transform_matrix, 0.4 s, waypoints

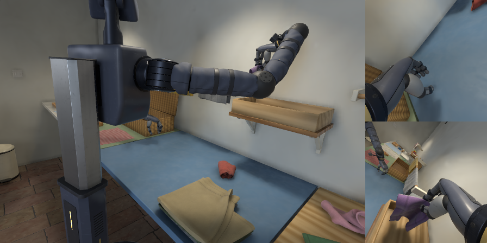R 558 -418 562, 27 30 -91, 41 82 40, 1, tips 14 28 123, 20 44 123, 6 45 125, -12 47 122, -28 88 110. L 524 182 102, 11 -8 -99, -75 65 -14, 36, tips 15 -21 124, 21 -73 126, 4 -72 125, -13 -72 121, -28 -75 109. Base. Camera -486 -649 556, 82 50 -27, 53 -84 5
right matrix: -0.873 0.405 0.273 0.558 0.478 0.824 0.304 -0.418 -0.102 0.395 -0.913 0.562; gripper: 0.001; thumb: 0.014 0.028 0.123; index: 0.020 0.044 0.123; middle: 0.006 0.045 0.125; ring: -0.012 0.047 0.122; little: -0.028 0.088 0.110
left matrix: -0.653 -0.750 0.107 0.524 -0.757 0.648 -0.083 0.182 -0.007 -0.135 -0.991 0.102; gripper: 0.036; thumb: 0.015 -0.021 0.124; index: 0.021 -0.073 0.126; middle: 0.004 -0.072 0.125; ring: -0.013 -0.072 0.121; little: -0.028 -0.075 0.109
base: 0.000 0.000 0.000

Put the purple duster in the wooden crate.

right matrix: -0.864 0.396 0.310 0.611 0.486 0.817 0.311 -0.428 -0.130 0.419 -0.899 0.514; gripper: 0.000; thumb: 0.018 0.055 0.113; index: 0.019 0.030 0.117; middle: 0.005 0.038 0.121; little: -0.028 0.089 0.110
left matrix: -0.653 -0.750 0.107 0.524 -0.757 0.648 -0.084 0.182 -0.006 -0.135 -0.991 0.102; index: 0.021 -0.072 0.125
